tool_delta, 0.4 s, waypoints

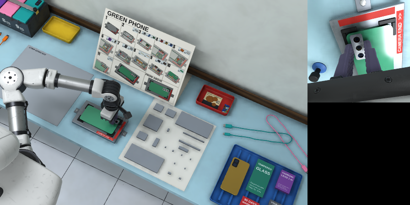R -110 1589 843, 0 100 -1, -45 -1 -89, 19. Base. Camera 1627, 3 86 50, 100 -4 0

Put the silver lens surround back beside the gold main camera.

R500500503500500500506 B500500500
